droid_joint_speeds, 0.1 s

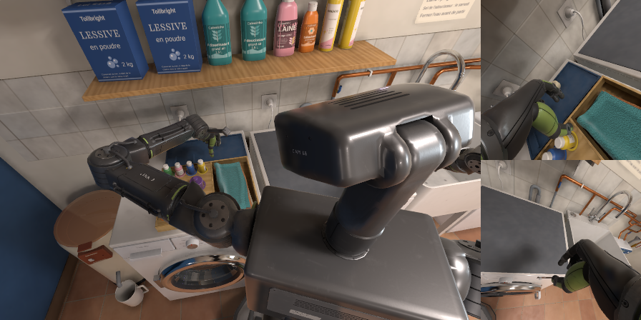R joints 49 79 -39 128 70 -70 50, 426 -285 213, 0 18 -98, 100 1 1, 13, tips 15 27 125, 15 67 126, 6 44 74, -9 40 66, -21 39 60. L joints 107 80 -118 105 67 -49 40, 485 423 131, -2 1 -100, -100 -9 2, 55, tips 15 -11 124, 24 -82 125, 6 -82 125, -10 -41 66, -22 -39 59. Torso joints 467. Base. Camera -166 101 788, 67 21 -72, 26 -96 -5

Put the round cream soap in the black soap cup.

[0.00, 0.00, 0.00, 0.00, 0.00, 0.00, 0.00, 0.87, 0.000, 0.000, 0.000, 0.000, 0.000, 0.000, 0.000, 0.000, 0.000, 0.000, 0.000, 0.000, 0.000, 0.000, 0.000, -0.17, -0.41, 0.08, -0.64, 0.37, 0.21, -0.35, 0.37, 0.000, 0.000, 0.000, 0.000, -0.014, 0.000, 0.000, 0.000, 0.000, 0.000, 0.000, 0.000, 0.000, 0.000, 0.000, 0.000, 0.000, 0.000, 0.00]
